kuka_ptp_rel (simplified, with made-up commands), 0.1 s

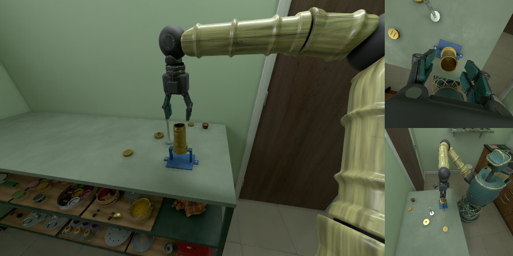R joints 149 38 60 109 132 88 85, 598 -129 235, 6 -2 -100, -46 -89 -1, 67. Torso joints 394. Base. Head -19 28. Camera 136 -30 421, 84 -28 -47, -32 -95 0

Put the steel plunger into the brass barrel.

PTP_REL {A1 -0.39, A2 -0.57, A3 0.31, A4 -0.28, A5 -2.73, A6 -1.33, A7 -2.48}
GRIP(42.3)
